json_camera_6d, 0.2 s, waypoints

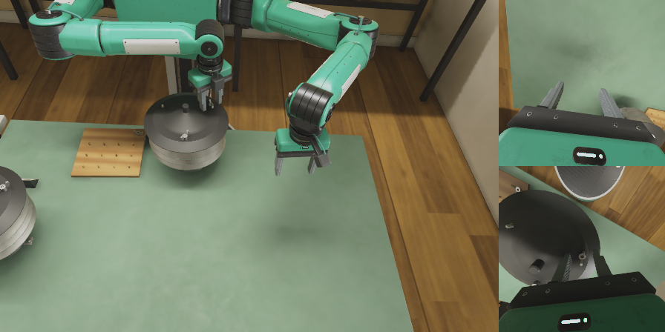R -111 -183 1074, -7 61 79, 79 -45 41, 42. L 108 7 898, -7 62 79, -99 4 -12, 70. Camera 945, 8 -61 -79
{"right": {"position": [-0.111, -0.183, 1.074], "rotation": [-0.607, -0.655, 0.450, 0.792, -0.449, 0.414], "gripper": 0.042}, "left": {"position": [0.108, 0.007, 0.898], "rotation": [0.108, 0.787, -0.607, -0.992, 0.043, -0.120], "gripper": 0.070}}

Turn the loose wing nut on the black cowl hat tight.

{"right": {"position": [-0.110, -0.182, 1.076], "rotation": [-0.600, -0.660, 0.453, 0.797, -0.444, 0.409], "gripper": 0.030}, "left": {"position": [0.108, 0.008, 0.898], "rotation": [0.108, 0.787, -0.607, -0.992, 0.043, -0.120], "gripper": 0.070}}
